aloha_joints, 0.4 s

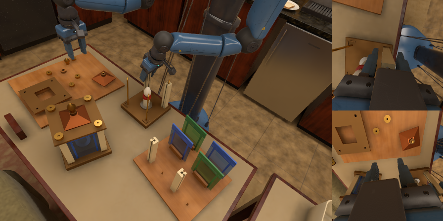R joints 11 12 94 0 -106 80, 499 -294 222, 0 0 -100, -100 1 0, 45. L joints -45 -5 96 13 -78 -48, 305 -82 128, -1 -31 -95, -100 3 0, 43. Torso joints 836. Base. Camera 847 386 765, -55 -33 -77, -64 75 13
[-0.789, -0.089, 1.669, 0.230, -1.365, -0.829, 0.46, 0.183, 0.210, 1.642, -0.001, -1.855, 1.400, 0.48, 0.836, 0.000, 0.000, 0.000]

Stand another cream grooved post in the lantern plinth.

[-0.789, -0.092, 1.705, 0.230, -1.398, -0.822, 0.47, 0.183, 0.209, 1.642, -0.001, -1.856, 1.400, 0.48, 0.836, 0.000, 0.000, 0.000]
